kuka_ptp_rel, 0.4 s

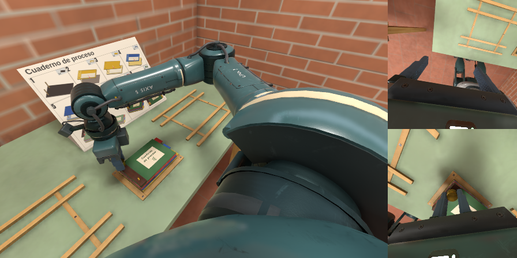R joints 88 46 -94 111 -93 86 -168, 421 -173 66, 0 0 -100, 80 -60 0, 24. L joints -9 121 41 119 -48 98 -134, 304 284 322, 0 0 -100, 0 -100 0, 110. Torso joints 353. Base. Head -54 43. Camera 78 -67 466, 43 -59 -68, -81 -59 0

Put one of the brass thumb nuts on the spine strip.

R: PTP_REL {A1 -0.27, A2 0.36, A3 -0.21, A4 0.11, A5 -0.23, A6 -0.17, A7 -1.04}
R: GRIP(13.9)
